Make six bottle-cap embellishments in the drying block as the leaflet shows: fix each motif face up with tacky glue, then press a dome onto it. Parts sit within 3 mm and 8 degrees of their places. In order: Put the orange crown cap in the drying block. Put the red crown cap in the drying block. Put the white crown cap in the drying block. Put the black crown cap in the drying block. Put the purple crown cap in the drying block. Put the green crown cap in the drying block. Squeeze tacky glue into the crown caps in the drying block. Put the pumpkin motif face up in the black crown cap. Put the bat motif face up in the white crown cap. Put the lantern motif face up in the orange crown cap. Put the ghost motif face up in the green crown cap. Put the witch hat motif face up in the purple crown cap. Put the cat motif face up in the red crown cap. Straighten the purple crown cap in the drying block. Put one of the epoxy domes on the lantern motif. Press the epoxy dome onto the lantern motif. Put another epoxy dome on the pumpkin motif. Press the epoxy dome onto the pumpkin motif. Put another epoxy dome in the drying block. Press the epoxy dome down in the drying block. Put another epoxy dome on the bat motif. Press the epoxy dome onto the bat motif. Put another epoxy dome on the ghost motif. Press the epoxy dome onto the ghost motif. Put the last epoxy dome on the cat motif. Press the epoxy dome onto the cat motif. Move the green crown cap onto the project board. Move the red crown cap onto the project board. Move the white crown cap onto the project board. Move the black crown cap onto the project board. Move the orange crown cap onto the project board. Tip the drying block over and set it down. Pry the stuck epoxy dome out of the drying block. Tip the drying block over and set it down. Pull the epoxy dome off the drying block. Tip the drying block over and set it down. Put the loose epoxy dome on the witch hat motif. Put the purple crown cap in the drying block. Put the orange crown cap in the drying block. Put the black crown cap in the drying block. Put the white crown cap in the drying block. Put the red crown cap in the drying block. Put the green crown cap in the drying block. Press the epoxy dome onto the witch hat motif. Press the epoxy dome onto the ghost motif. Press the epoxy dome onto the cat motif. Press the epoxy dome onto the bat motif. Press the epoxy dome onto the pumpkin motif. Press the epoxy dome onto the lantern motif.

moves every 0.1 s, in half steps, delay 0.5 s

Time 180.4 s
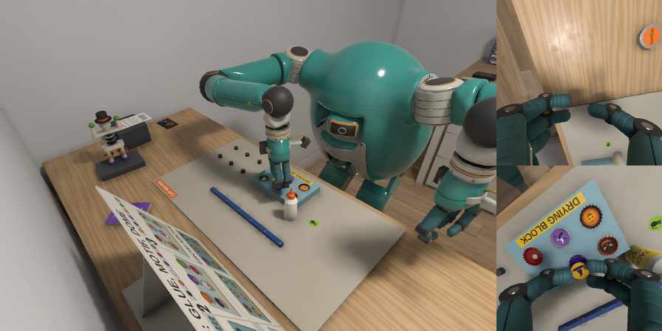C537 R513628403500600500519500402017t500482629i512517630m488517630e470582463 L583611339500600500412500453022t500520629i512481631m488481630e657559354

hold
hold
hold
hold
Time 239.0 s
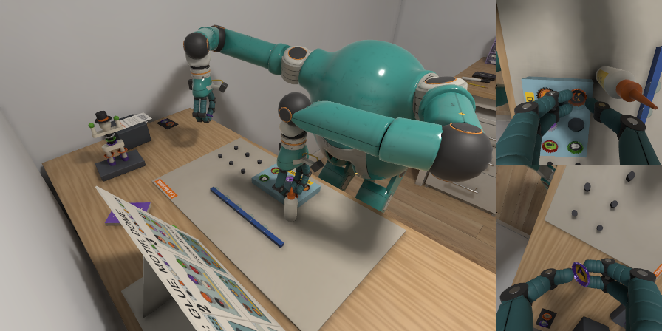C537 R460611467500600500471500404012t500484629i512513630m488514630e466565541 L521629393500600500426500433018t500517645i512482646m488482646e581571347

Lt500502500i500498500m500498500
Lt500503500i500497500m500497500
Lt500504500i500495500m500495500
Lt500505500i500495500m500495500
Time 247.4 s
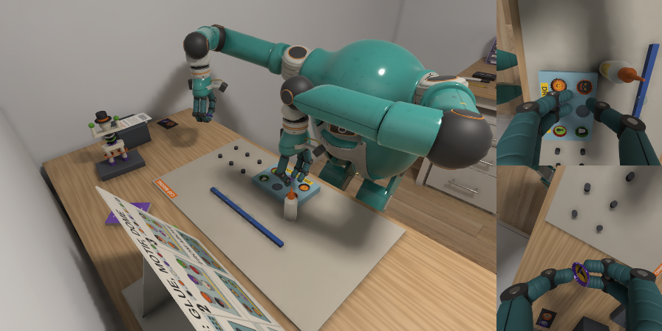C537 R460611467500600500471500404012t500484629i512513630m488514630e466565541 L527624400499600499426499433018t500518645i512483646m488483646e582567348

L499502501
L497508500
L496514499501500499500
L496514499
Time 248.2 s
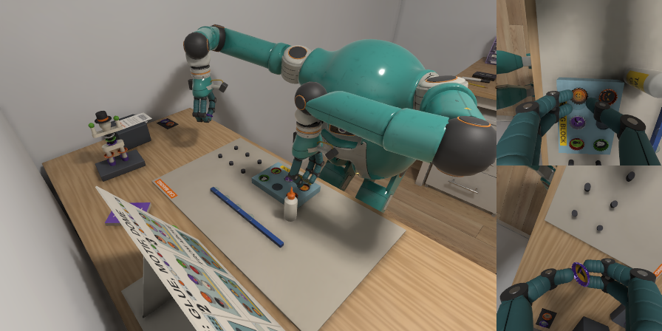C537 R460611467500600500471500404012t500484629i512513630m488514630e466565541 L531628402500600500426500433018t500518645i512483646m488483646e582569347

hold
Lt500498499i500502500m500502499
Lt500499500i500501500m500501500
Lt500501500i500499500m500499500
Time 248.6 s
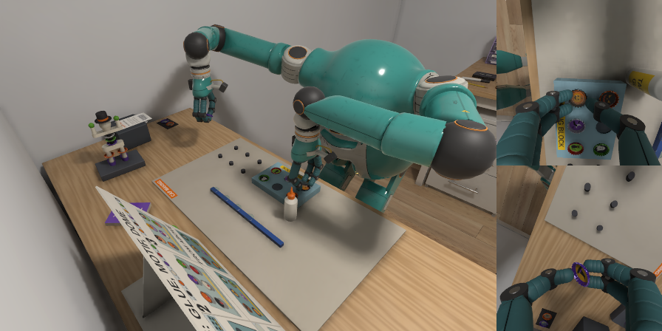C537 R460611467500600500471500404012t500484629i512513630m488514630e466565541 L531629402500600500426500433018t500518645i512482646m488483647e582570347

Lt500502500i500497500m500498500
Lt500503500i500496500m500496500
Lt500504500i500495500m500495500
Lt500506500i500495500m500494500
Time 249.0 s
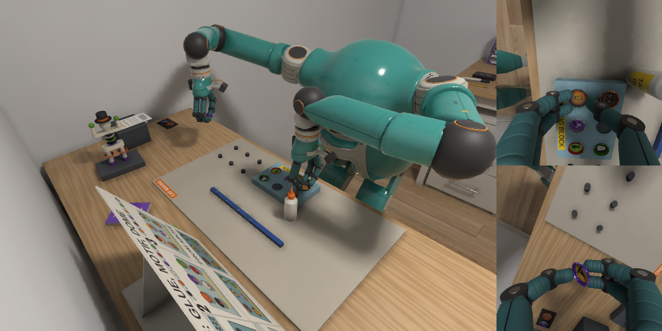C537 R460611467500600500471500404012t500484629i512513630m488514630e466565541 L531629402500600500426500433018t500518645i512483646m488483647e582569347

hold
hold
hold
Li500499500
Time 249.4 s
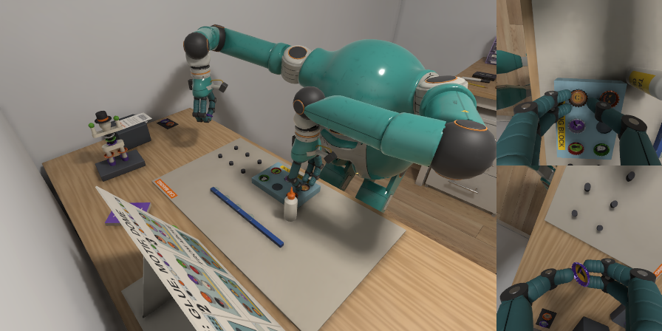C537 R460611467500600500471500404012t500484629i512513630m488514630e466565541 L531629402500600500426500433025t500521645i512479646m488479647e582570347

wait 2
L500496500
L501492501
L509488508505500494500
L517486514511500488500
L522492518514500485500
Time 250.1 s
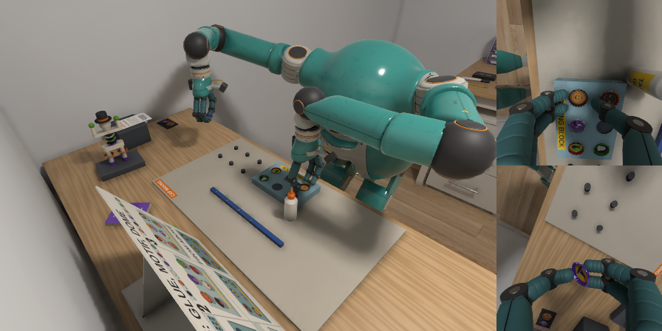C537 R460611467500600500471500404012t500484629i512513630m488514630e466565541 L531629402500600500426500433034t500526645i512475647m488475647e582570347

L522502518512498484500
L512512511507498490500
L503516503503500497500
L500516500
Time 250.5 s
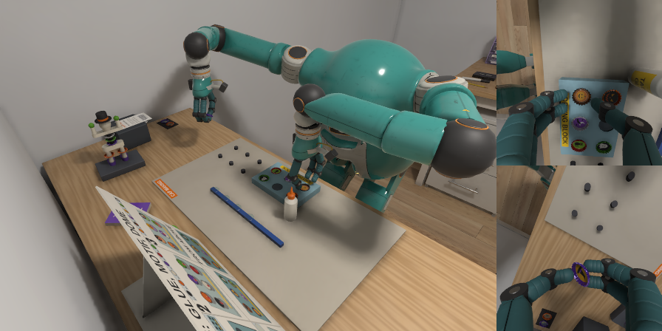C537 R460611467500600500471500404012t500484629i512513630m488514630e466565541 L533627404505600504426506433034t500526645i512475647m488475647e582569347

L500514500
L501514501
Lt500503502
hold
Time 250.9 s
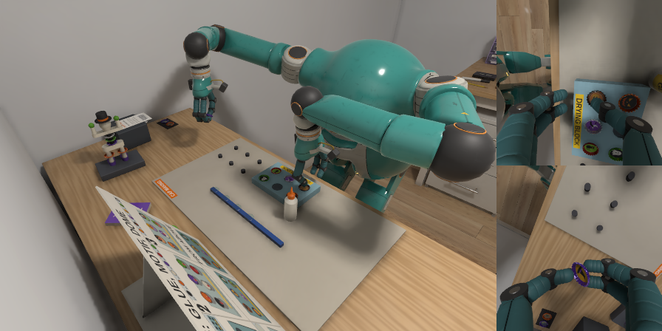C537 R459611467500600500471500404012t500484629i512513630m488514630e466565541 L536629406512599510427516434034t500526645i512475647m488475647e582571347

Lt500504502
Lt500505502
hold
Lt500505503
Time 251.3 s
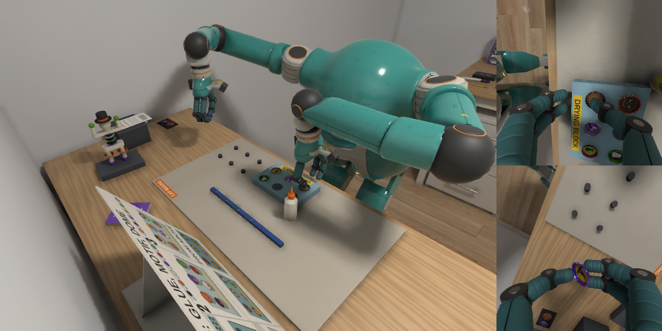C537 R460611467500600500471500404012t500484629i512513630m488514630e466564541 L535629406511599509427514433032t500524644i512475647m488475647e582572347

Lt500506503
L503510503
L503504503t500507503
L501498501
L500488500
L499482499t500505501
L499482499t500499499
L499488499t500496498
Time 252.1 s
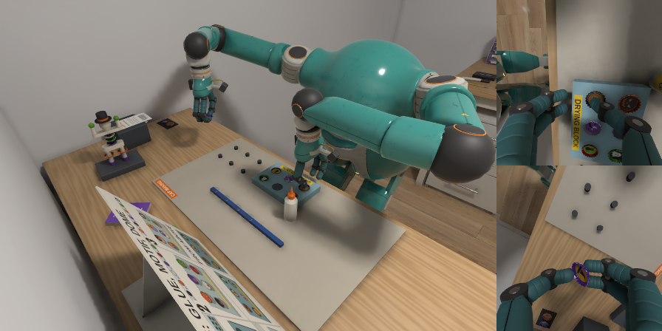C537 R460611467500600500471500404012t500484629i512513630m488514630e466565541 L536629406511599509427514433033t500525645i512475647m488475647e582571347

L488492492
L474494481499500501500
L451496468496500504500
L429498456495500506500
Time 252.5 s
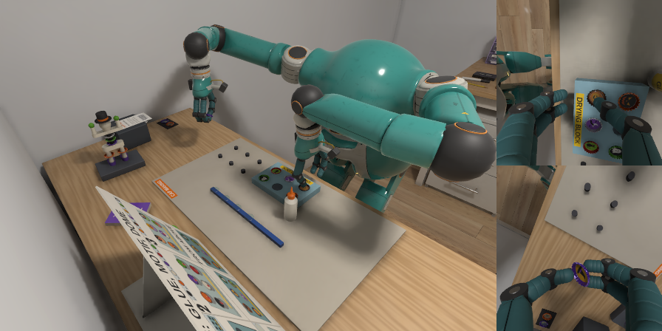C537 R460611467500600500471500404012t500484629i512513630m488514630e466565541 L536626406511599510427515434039t500531648i512475647m488475647e582570347

L419500446493500507500
L416502443493500507500e472498515
L415506442493500507500e471498517
L413512443493500507500
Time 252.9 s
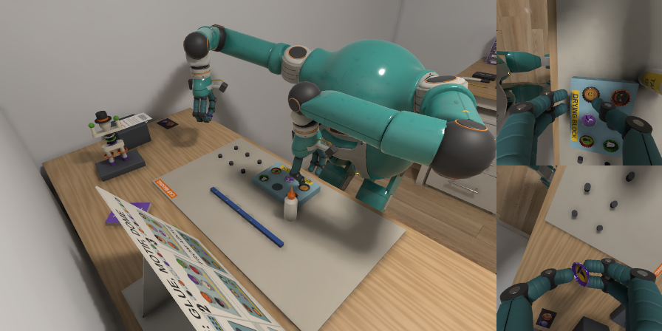C537 R460611467500600500471500404012t500484629i512513630m488514630e466565541 L532624403511599510427514434035t500527646i512475647m488475647e581569348

L416522446492500509500
L423528450493500510500
L442524462496500507500
L464516474496500504500
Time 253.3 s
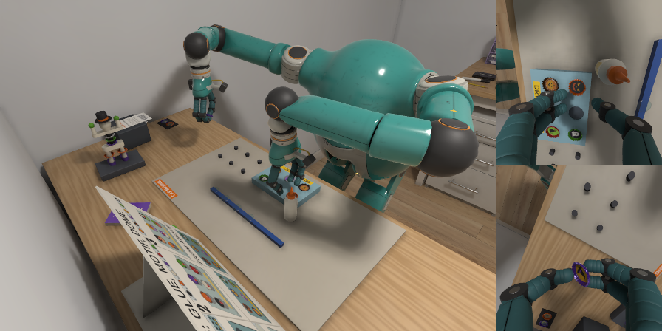C537 R460611467500600500471500404012t500484629i512513630m488514630e466565541 L514624391507600505426509433035t500527646i512475647m488475647e574570351

L483510489
hold
L500500500
hold
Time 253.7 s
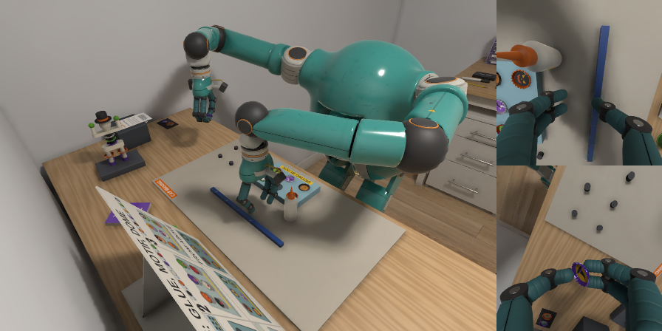C537 R459611467500600500471500404012t500484629i512513630m488514630e466565541 L497629380502600501426502433035t500527646i512475647m488475647e566573356

L500502500
L499512499
L498524496
L500522497
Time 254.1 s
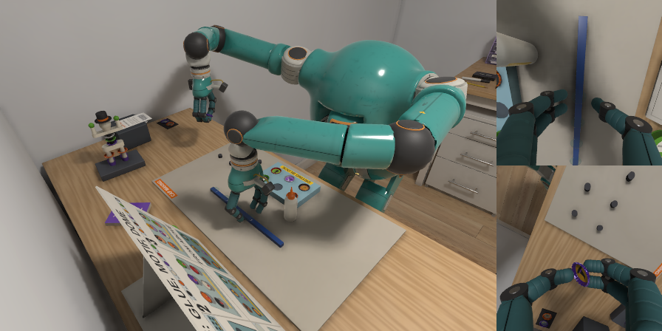C537 R460611467500600500471500404012t500484629i512513630m488514630e466565541 L494631378501600500426500433035t500527646i512475647m488475647e565574357

L500512500
hold
L500502500
hold
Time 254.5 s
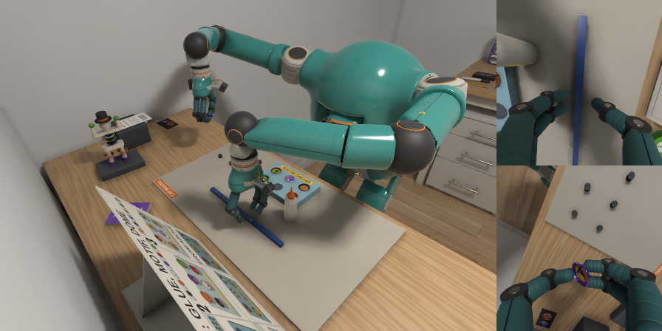C537 R460611467500600500471500404012t500484629i512513630m488514630e466565541 L493632378500600500426500433035t500527646i512475647m488475647e565575357

hold
Lt500491500i500508500m500509500
Lt500498500i500501500m500501500
Lt500494498i500504499m500504499
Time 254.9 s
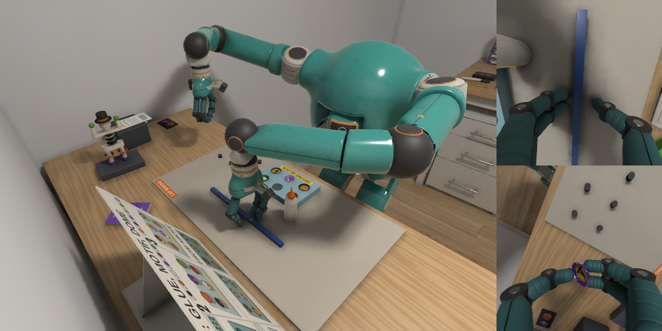C537 R460611467500600500471500404012t500484629i512513630m488514630e466565541 L493635377500600500426500433035t500527646i512475647m488475647e565576357

Lt500494498i500504499m500504499
hold
hold
Lt500499500
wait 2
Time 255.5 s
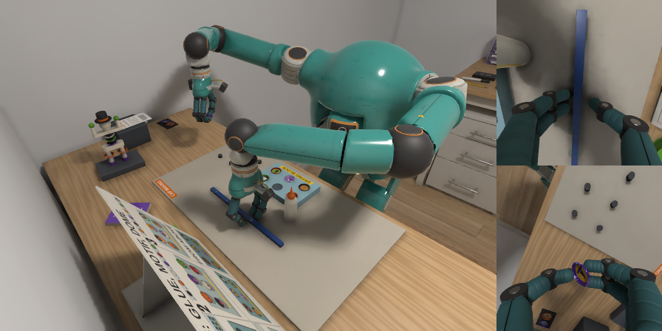C537 R460611467500600500471500404012t500484629i512513630m488514630e466565541 L493635377500600500426500433024t500520645i512479646m488480646e565576357

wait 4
L500482500
L501466501
L509458514
L522462532t500499500
L539476553t500499501i500501501m500502501
L532492541t500498501i500503501m500503501
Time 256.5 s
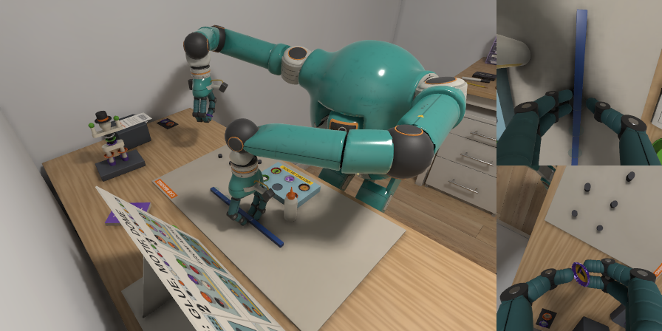C537 R460611467500600500471500404012t500484629i512513630m488514630e466565541 L493635377500600500426500433020t500518644i512482646m488482646e565575357

L513500515t500498501
Lt500498499i500502499m500502499
L499500499500500500500t500502500i500499500m500498500
L491506489t500511500i500490500m500489500
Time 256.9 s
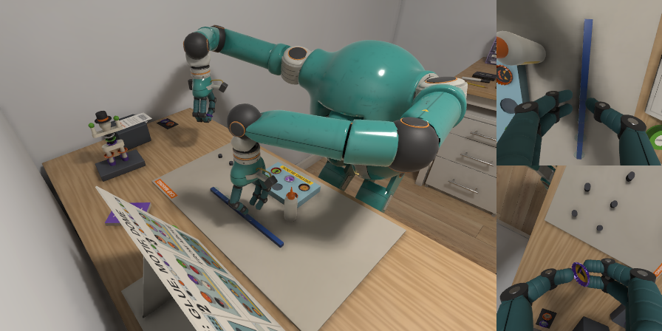C537 R460611467500600500471500404012t500484629i512513630m488514630e466565541 L497626382500600500426500433018t500517644i512482646m488483646e567571356

L481514474
L473522464m500492500
L472522463t500503500
L481516474
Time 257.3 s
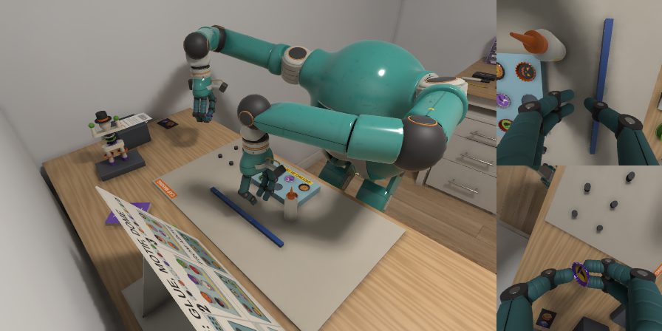C537 R459611467500600500471500404012t500484629i512513630m488514630e466565541 L500626386500600500426500433013t500515645i512485646m488486646e568571355

hold
hold
hold
hold
